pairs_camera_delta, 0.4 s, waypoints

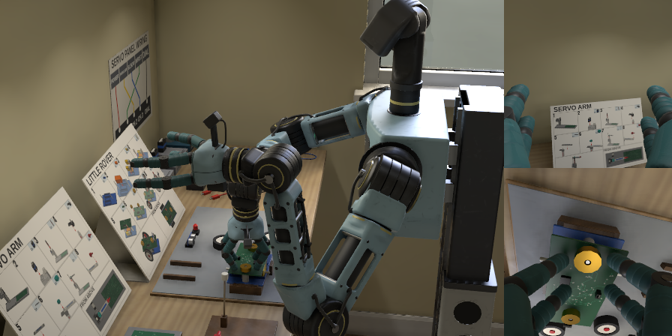R -16 219 1870, -1 84 54, -100 3 -7, 36, tips 19 -26 131, 19 26 131, -19 25 131, -19 -26 131. L -162 -15 1368, -93 -7 37, 37 -38 85, 112, tips 19 66 131, 19 -66 131, -19 -66 131, -19 66 131. Base. Camera 980, 0 -93 -37

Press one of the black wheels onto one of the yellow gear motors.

R: position x=+0 y=-12 z=-5 rotation rx=+0.0 ry=-0.1 rz=+0.0 grip=-1 thumb thumb_x=-1 thumb_y=+0 thumb_z=+0 index index_x=+0 index_y=+1 index_z=+0 middle middle_x=+0 middle_y=+0 middle_z=+0 ring ring_x=+0 ring_y=+0 ring_z=+0 | L: position x=+0 y=+0 z=+0 rotation rx=+0.0 ry=+0.0 rz=+0.1 | base forward=+0 left=+0 turn_left=+0.0
